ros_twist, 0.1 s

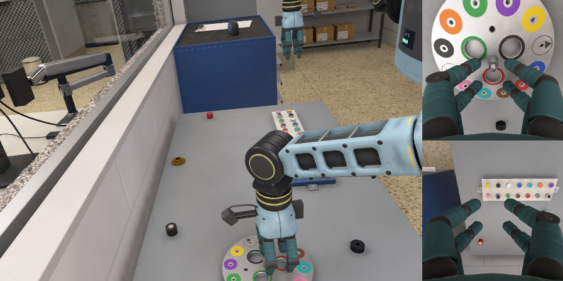R 327 -377 238, 0 0 -100, 0 100 0, 30, tips 19 -23 131, 19 23 131, -19 23 131, -19 -23 131. L 485 306 32, 0 0 -100, 9 -100 0, 30, tips 19 23 131, 19 -23 131, -19 -23 131, -19 23 131. Base. Camera 540 767 531, 7 -88 -46, -99 -2 -11

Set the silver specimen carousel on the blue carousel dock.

right_twist: {linear: {x: 0.000, y: 0.000, z: 0.000}, angular: {x: 0.00, y: 0.00, z: 0.00}}
right_gripper: {position: 0.030}
right_thumb: {thumb_x: 0.000, thumb_y: 0.000, thumb_z: 0.000}
right_index: {index_x: 0.000, index_y: 0.000, index_z: 0.000}
right_middle: {middle_x: 0.000, middle_y: 0.000, middle_z: 0.000}
right_ring: {ring_x: 0.000, ring_y: 0.000, ring_z: 0.000}
left_twist: {linear: {x: 0.000, y: 0.000, z: 0.000}, angular: {x: 0.00, y: 0.00, z: 0.00}}
left_gripper: {position: 0.030}
left_thumb: {thumb_x: 0.000, thumb_y: 0.000, thumb_z: 0.000}
left_index: {index_x: 0.000, index_y: 0.000, index_z: 0.000}
left_middle: {middle_x: 0.000, middle_y: 0.000, middle_z: 0.000}
left_ring: {ring_x: 0.000, ring_y: 0.000, ring_z: 0.000}
cmd_vel: {linear: {x: 0.000, y: 0.000}, angular: {z: 0.00}}
